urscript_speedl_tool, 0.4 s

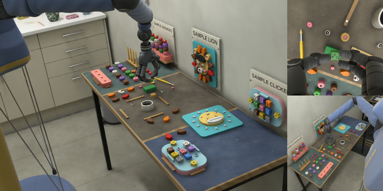R -64 857 1884, 0 100 0, -70 0 -71, 17, tips 0 -21 159, 15 18 160, -15 18 160. Base. Camera 1735, -5 45 89, 99 11 0

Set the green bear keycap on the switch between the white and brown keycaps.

speedl(in_tool([0.229, 0.156, -0.001, 0.00, 0.00, 0.87]), a=5)
rq_move(251)
set_thumb([0.000, 0.000, 0.000])
set_index([0.000, 0.000, 0.000])
set_middle([0.000, 0.000, 0.000])
set_base([0.000, 0.000, 0.000])
